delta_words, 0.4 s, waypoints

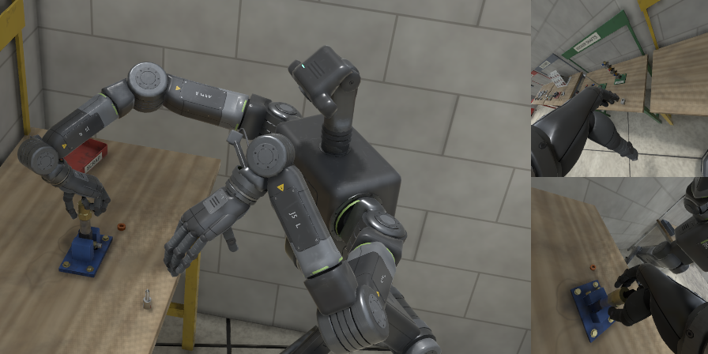R -321 1240 1535, 0 100 0, 89 0 45, 39, tips 15 20 124, 24 74 125, 6 74 125, -10 40 66, -21 39 59. L -22 923 1052, 0 100 0, 90 0 43, 96, tips 15 12 123, 21 -106 124, 4 -106 125, -13 -107 122, -28 -104 102. Base. Camera 1381, 6 58 81, 100 -10 0

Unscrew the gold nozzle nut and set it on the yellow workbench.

R left 1 down 3 tipaway 0t500500500i501500500m500500500r500500500l500500500 L right 0 B500500500
